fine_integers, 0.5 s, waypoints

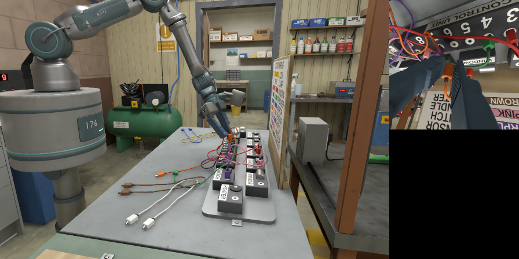R 663 160 976, 49 -32 -81, 59 81 4, 16. Base. Camera 735 -749 1237, -22 94 -25, 97 22 -2
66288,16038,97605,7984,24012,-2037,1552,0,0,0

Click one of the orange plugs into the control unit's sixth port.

67097,16359,95139,8235,23956,-1649,0,20,4,-4
